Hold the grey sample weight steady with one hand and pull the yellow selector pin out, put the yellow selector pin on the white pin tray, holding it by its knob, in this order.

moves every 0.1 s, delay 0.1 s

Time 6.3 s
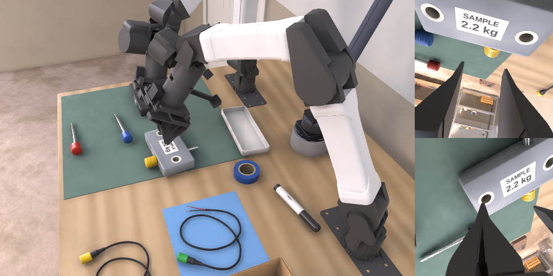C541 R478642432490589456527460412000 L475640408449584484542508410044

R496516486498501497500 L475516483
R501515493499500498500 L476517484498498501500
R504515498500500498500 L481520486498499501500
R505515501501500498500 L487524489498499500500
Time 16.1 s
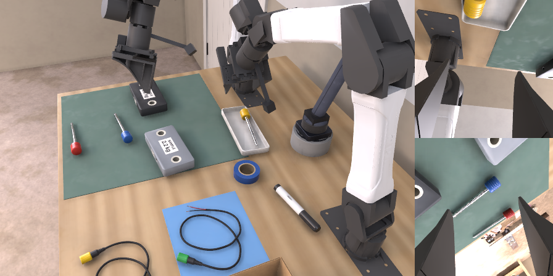C541 R465628445482589458506458409075 L523632448484580558404501472075

hold
hold
hold
hold
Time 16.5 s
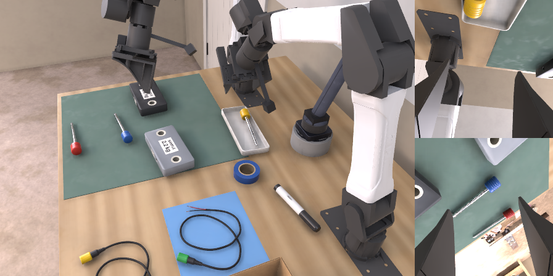C541 R465628445482589458506458409075 L523632448484580558404501472075

done
